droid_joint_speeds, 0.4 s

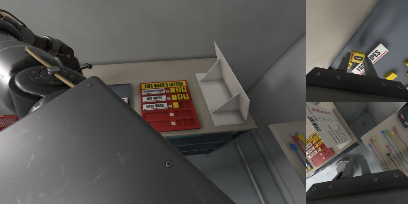R joints -55 147 69 82 -75 26 113, 623 -273 471, 23 19 -96, 47 -88 -6, 20. L joints 61 97 -114 85 -37 7 -113, 178 725 54, 1 0 -100, -25 -97 0, 39. Torso joints 838. Base. Head 44 58. Camera 99 49 719, 38 37 -85, 70 -72 0

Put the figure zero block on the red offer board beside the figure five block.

[0.00, 0.00, 0.00, 0.01, 0.00, 0.00, 0.01, 0.82, 0.12, -0.01, 0.24, 0.47, -0.35, -0.36, 1.03, 0.72, 0.000, 0.000, 0.000, 0.000, 0.00, 0.00]
